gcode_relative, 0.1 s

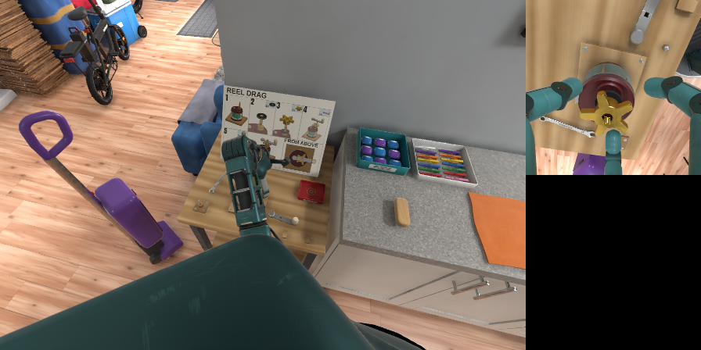R 222 485 140, 0 0 -100, -82 -57 0, 71, tips 0 -44 152, 38 22 152, -38 22 152. Base. Head 66 54. Camera 60 67 807, 24 54 -81, 91 -41 0

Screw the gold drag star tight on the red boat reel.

G91 G1 X2.5 Y-0.4 Z0.3 A0.0 B0.0 C0.0 S71.5
